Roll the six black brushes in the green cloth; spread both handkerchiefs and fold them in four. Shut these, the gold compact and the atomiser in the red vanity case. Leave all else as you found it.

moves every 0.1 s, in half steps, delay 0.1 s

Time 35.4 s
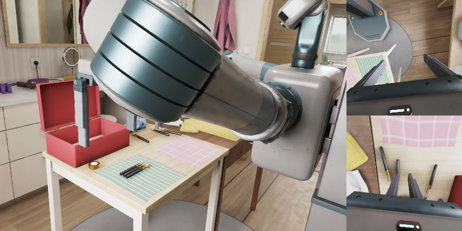C516 R488623592500600499433499426026e570534593 L465560398500600500440499420128e495507322

R501554521
R499544510
R499530503
R499516503501500502500
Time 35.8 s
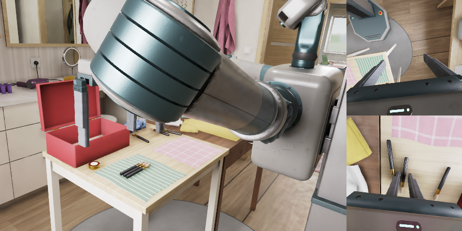C516 R489631597501600500438500421026e570539593 L465560398500600500440499420128e495507322

hold
hold
hold
R498506501500500500474
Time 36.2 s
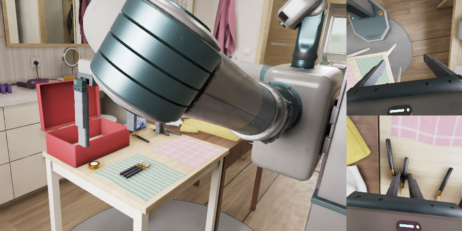C516 R489633597500600500438500421026e570540594 L465560398500600500440499420128e495507322

hold
hold
R499504503
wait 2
R499482503
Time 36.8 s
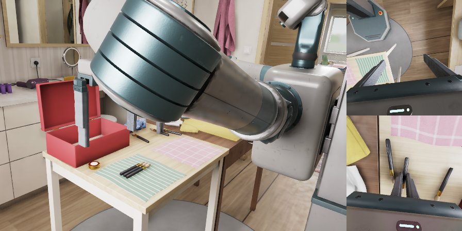C516 R489633597500600501438500421011e570540593 L465560398500600500440499420128e495507322

R499462498
R494446480500510500500
R490446454500520500500
R486462426499532498500e479454482
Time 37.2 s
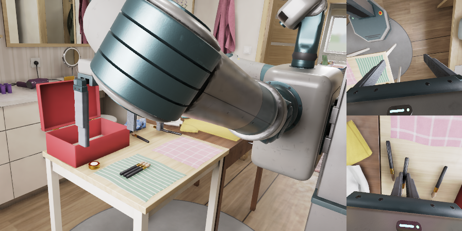C516 R489626595500600501436500423011e570537594 L465560398500600499440499420128e495507322

R482482405497540499500e468458476
R480496394497544499500
R480502391497546499500
R479502390500548500500
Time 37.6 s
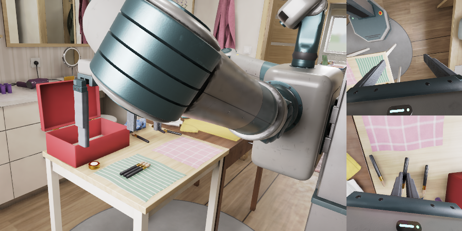C516 R486622580500600500421500439011e567531591 L465560398500600500440499420128e495506322

R479504390500548500500
R478504388500548500500
R478504388497548499500
R478502388497548499500e445476447
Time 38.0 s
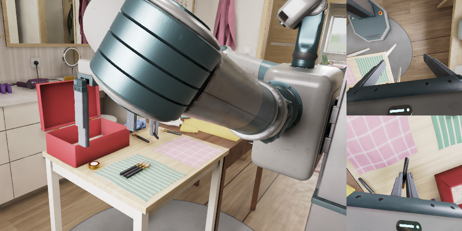C516 R482622561500600501407501463011e560528586 L465560398500600499440499420128e495506322

R478502388498546501500
R479502390500546500500
R481504389500548500500
R478504388498548501500
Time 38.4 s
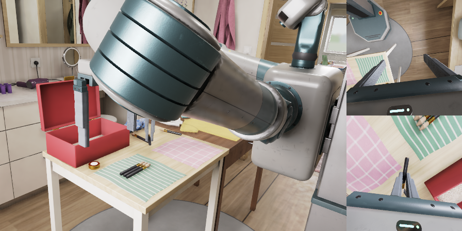C516 R478622542500600501401500489011e551525578 L465560398500600499440499420128e495506322

R478502388498548501500
R479502390498546501500e441482424
R479502390497546499500e443480418
R479504390499548498500e446482416
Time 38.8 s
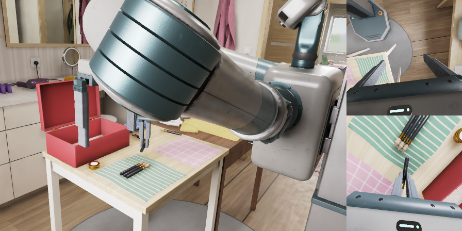C516 R474622523500600500401500517011e542524568 L465560398500600499440499420128e495506322

R478504388500548500500
R478502388500548500500
R479504390498546501500
R482512402498540501500
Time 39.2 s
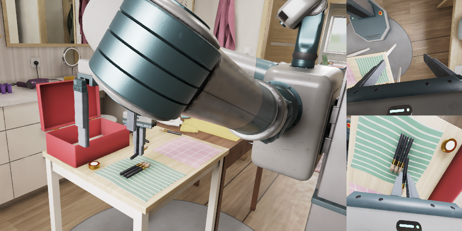C516 R471622505501600500410501543011e534522555 L465560398500600499440499420128e495506322

R485522422498534501500
R491532449498522501500
R495536477
R498530494
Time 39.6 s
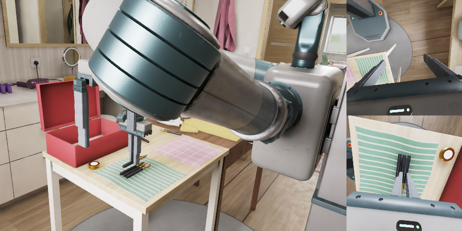C516 R468625492500600500419501559011e528523544 L465560398500600500440499420128e495506322

R500522500
hold
hold
hold
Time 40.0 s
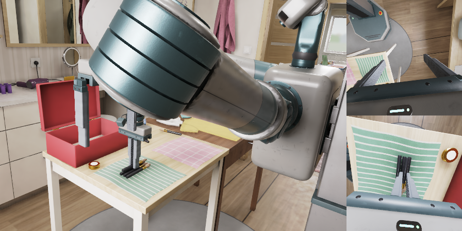C516 R468628491500600499419500559011e527526543 L465560398500600499440499420128e495506322

hold
hold
R499504503500500500510
R499504503500500500505
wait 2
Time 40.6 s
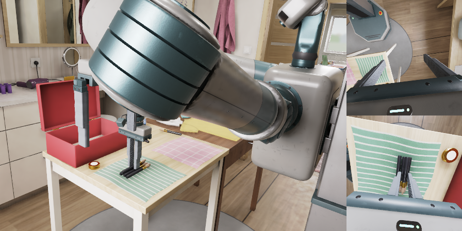C516 R468629491500600499419500559021e527526543 L465560398500600500440499420128e495506322

R499498503
R499488503
R503474508500498500500
R505460518500494500500
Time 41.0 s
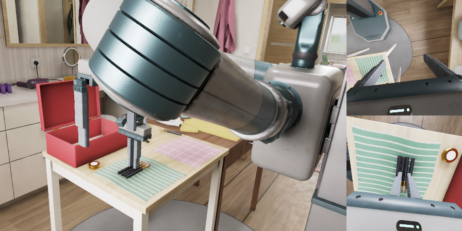C516 R468628491500600499419500559016e527525543 L465560398500600500440499420128e495506322

R512460540500484500500
R520474568500470500500
R527490590500460500500e532484558
R532500601500456500500e538492566
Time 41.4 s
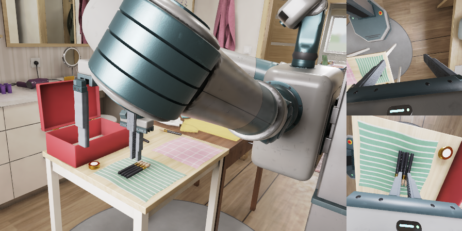C516 R470622496500600500415500553016e530521548 L465560398500600500440499420128e495506322

R534502604499454498503e539494565
R535504606499454498500
R533504607502452499500
R532504605502452499500
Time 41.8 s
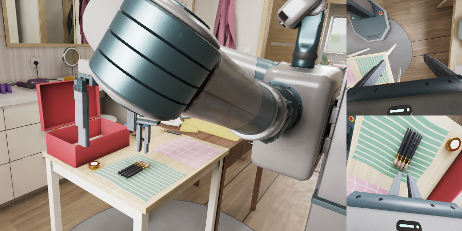C516 R475621513500600499404500529019e538521561 L465560398500600500440499420128e495506322

R532504605500454500500
R534504604500454500500
R535506606500454500500
R535506606502452499500e551498550
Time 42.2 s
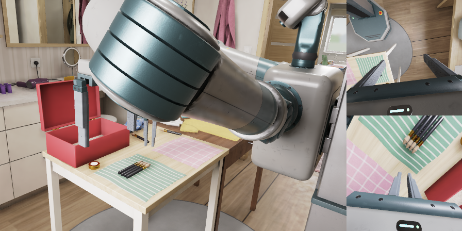C516 R481621530500600500400500502019e548522573 L465560398500600500440499420128e495506322

R532506605501452497503
R532504605501452497500
R532504605500454500500
R533504607500454500500
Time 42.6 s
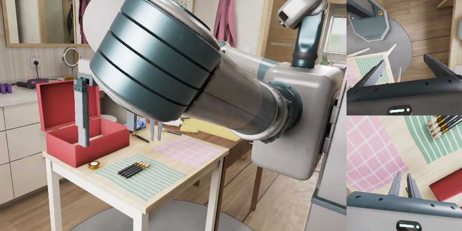C516 R487621547500600500403500475019e557524583 L465560398500600500440499420128e495506322

R535504606500454500504
R532504605500454500500e550500534
R532504605500452500500
R532506605502452499500
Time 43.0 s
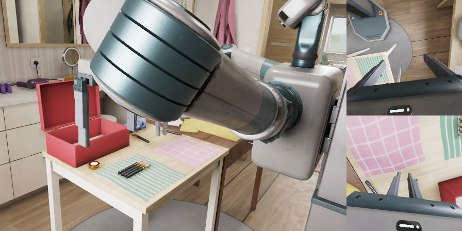C516 R492622564500600500413500450023e568526591 L465560398500600500440499420128e495506322

R535506606502452499500
R533506607502454499500
R532506605500454500503
R531506604500454500500
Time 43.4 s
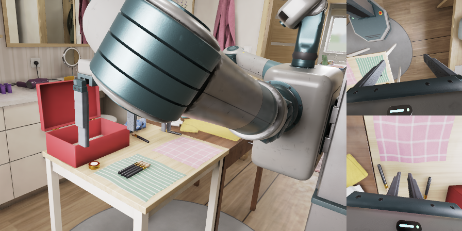C516 R498622581500600500430500428023e577528596 L465560398500600500440499420128e495506322

R530514595500458500500
R524530578500466500500e524510511
R516546554500476500500
R508556531
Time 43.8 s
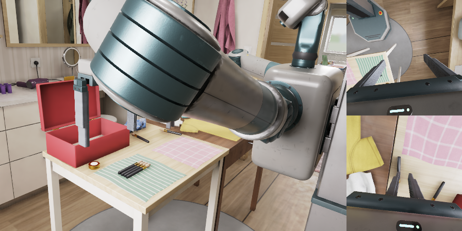C516 R503623597500600500450500414026e584532600 L465560398500600500440499420128e495507322

R503550515
R502538506
R499524503
R499514503
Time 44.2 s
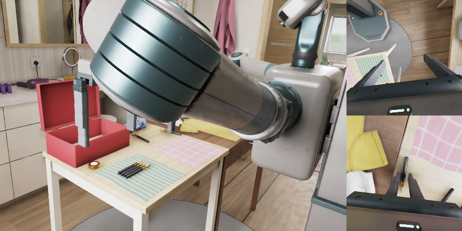C516 R504631600500600500455500411026e584536600 L465560398500600500440499420128e495507322

R499508503
hold
hold
R499506503
R499508503500500500473
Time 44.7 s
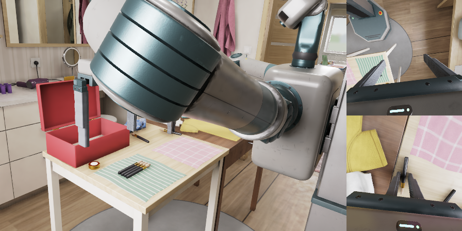C516 R504632600500600500455500411026e584537600 L465560398500600500440499420128e495507322

hold
hold
hold
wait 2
R499484503
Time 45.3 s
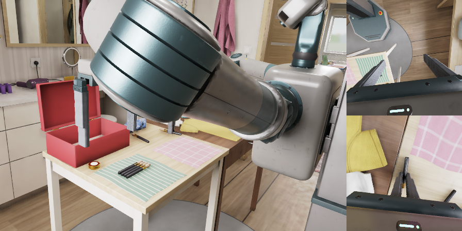C516 R504633600500600500455500411012e584537600 L465560398500600500440499420128e495507322

R499464498
R493446481500508500500
R486446459500518500500
R478462436500530500500
